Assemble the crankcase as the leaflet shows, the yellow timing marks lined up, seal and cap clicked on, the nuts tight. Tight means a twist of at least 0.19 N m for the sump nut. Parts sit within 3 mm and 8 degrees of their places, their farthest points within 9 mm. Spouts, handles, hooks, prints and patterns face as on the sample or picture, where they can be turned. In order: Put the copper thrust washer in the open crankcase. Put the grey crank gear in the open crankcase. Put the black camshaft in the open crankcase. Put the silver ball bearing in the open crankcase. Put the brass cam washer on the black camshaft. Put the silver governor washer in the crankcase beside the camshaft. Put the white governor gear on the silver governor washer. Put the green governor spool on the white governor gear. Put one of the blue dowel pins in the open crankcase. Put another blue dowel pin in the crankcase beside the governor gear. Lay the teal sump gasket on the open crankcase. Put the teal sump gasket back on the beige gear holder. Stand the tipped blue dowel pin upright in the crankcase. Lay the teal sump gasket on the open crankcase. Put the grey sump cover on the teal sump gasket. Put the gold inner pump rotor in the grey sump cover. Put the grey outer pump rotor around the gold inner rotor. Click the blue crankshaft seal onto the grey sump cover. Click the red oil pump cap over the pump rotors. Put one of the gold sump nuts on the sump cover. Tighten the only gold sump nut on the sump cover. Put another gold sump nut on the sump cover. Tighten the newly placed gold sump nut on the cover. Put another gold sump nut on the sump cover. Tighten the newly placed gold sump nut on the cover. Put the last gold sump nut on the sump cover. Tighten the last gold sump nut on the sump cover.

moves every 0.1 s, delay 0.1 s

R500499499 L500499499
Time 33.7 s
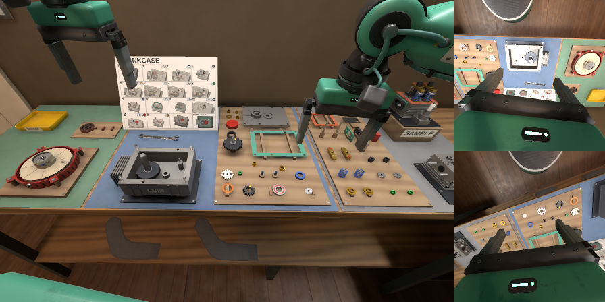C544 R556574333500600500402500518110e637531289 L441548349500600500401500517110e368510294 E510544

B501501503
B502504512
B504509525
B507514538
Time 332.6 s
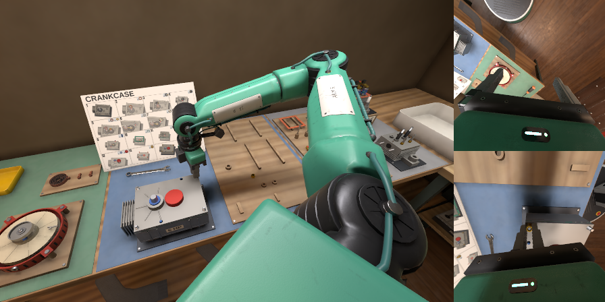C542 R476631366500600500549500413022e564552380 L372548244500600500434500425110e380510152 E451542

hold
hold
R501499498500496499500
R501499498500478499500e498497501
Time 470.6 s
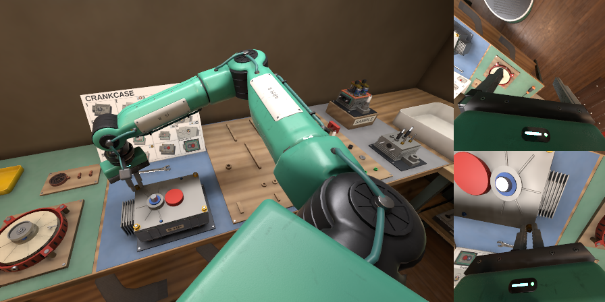C542 R432631352501600500417501444012e517552381 L372548243500600500434500425110e381510152 E451542

R501499500501555500500
R502499500501556500500e498497499
R502499500500556500500
R502499500500556500500
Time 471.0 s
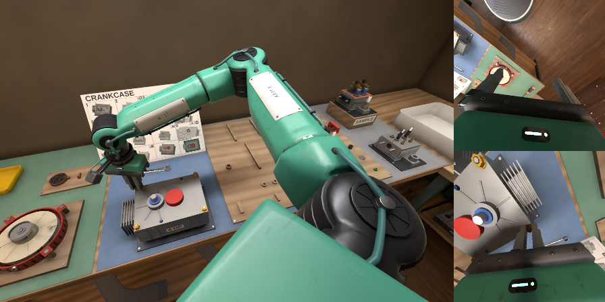C542 R432631352501600500402501521012e517551380 L372548243500600500434500425110e381510152 E451542

R502499500501556500500e497497499
R502499500501555500500
R502499500500556500500
R502499500500556500500e498496499
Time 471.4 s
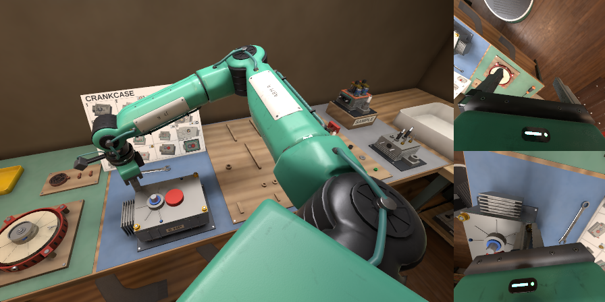C542 R432631352501600500447500585012e516550380 L372548243500600500434500425110e381510152 E451542

R503499500500556500500
R503499500500556500500
R503499499500555499500
R503499499500555499500e495497498
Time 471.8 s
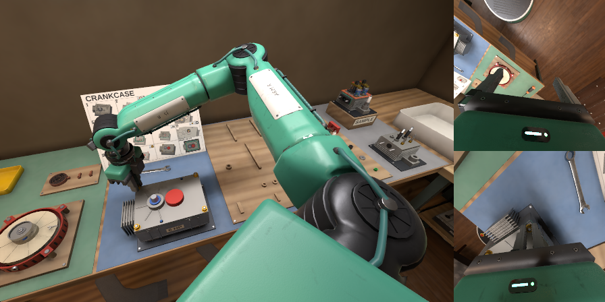C542 R432632352500600500535500594012e516549380 L372548243500600500434500425110e381510152 E451542

R503499499500556499500
R503499499500556499500
R503499499500556499500e496495498
R502499499500556500500
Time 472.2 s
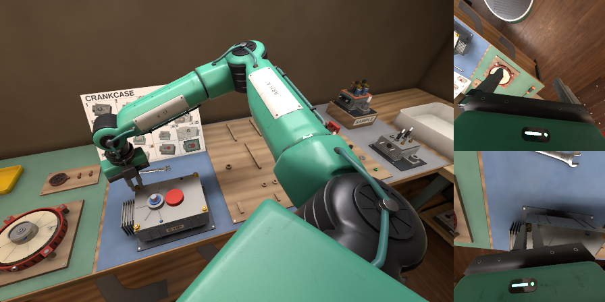C542 R432631352500600500592500539012e516546379 L372548243500600500434500425110e381510152 E451542

R502499499500555500500
R502499499500556499500
R502499499500555499500e495495498
R502499499500556500500
